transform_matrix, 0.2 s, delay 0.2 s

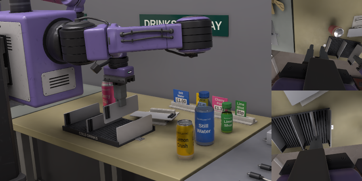R 303 -125 113, 0 0 -100, 9 -100 0, 2. L 383 191 244, 0 0 -100, 5 -100 0, 24. Base. Camera -572 -1102 494, 67 70 -25, 71 -70 -6
right matrix: 0.996 0.088 0.002 0.303 0.088 -0.996 -0.005 -0.125 0.001 0.005 -1.000 0.113; gripper: 0.002
left matrix: 0.998 0.055 0.003 0.383 0.055 -0.998 0.001 0.191 0.004 -0.001 -1.000 0.244; gripper: 0.024
base: 0.000 0.000 0.000

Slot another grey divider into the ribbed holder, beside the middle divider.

right matrix: 0.999 0.049 0.004 0.300 0.049 -0.999 -0.004 -0.125 0.004 0.004 -1.000 0.074; gripper: 0.000
left matrix: 0.998 0.055 0.002 0.384 0.055 -0.998 0.002 0.191 0.002 -0.002 -1.000 0.242
